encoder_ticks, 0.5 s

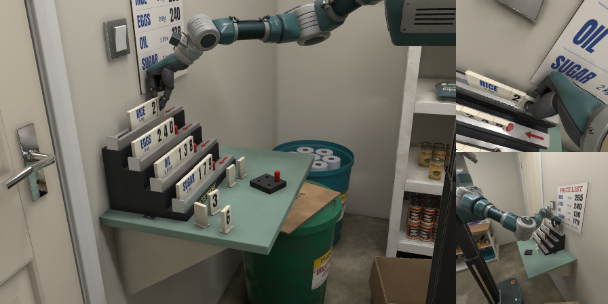R joints 54 36 -62 88 33 -59 63, 667 -108 1011, 11 21 -97, 99 -14 8, 1, tips 16 32 125, 17 51 125, 6 45 63, -10 43 56, -22 42 51. Torso joints 845. Base. Camera 128 951 1331, 29 -88 -37, -95 -30 -4
2659,2463,1341,3049,2419,1374,2766,1,16,32,125,17,51,125,6,45,63,-10,43,56,-22,42,51,845,0,0,2048

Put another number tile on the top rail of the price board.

2658,2461,1341,3048,2415,1375,2768,5,16,28,124,16,55,126,6,45,63,-10,43,56,-22,42,51,845,0,0,2048
